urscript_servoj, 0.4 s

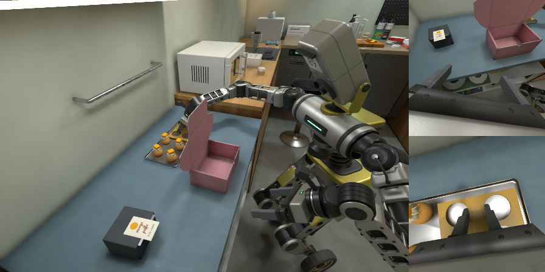R joints 79 61 -82 81 -123 71 61, 575 -455 20, 43 -30 -85, -58 -82 0, 34. L joints 27 59 1 127 -93 77 -19, 428 220 175, 55 -59 -59, -81 -54 -22, 110. Torso joints 237. Base. Camera 674 509 651, -20 -79 -58, -97 26 -2
servoj([1.3722, 1.0634, -1.4242, 1.4213, -2.1384, 1.2339, 1.0602]) # right
rq_move(176) # right
servoj([0.4746, 1.0242, 0.0151, 2.2241, -1.6179, 1.3477, -0.3396]) # left
rq_move(0) # left
set_torso([0.237])
set_base([0.000, 0.000, 0.0000])

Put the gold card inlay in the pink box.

servoj([1.3933, 1.0669, -1.4139, 1.4279, -2.1284, 1.2614, 1.0477]) # right
rq_move(190) # right
servoj([0.4732, 1.0244, 0.0165, 2.2245, -1.6174, 1.3475, -0.3400]) # left
set_base([0.000, 0.000, -0.0001])
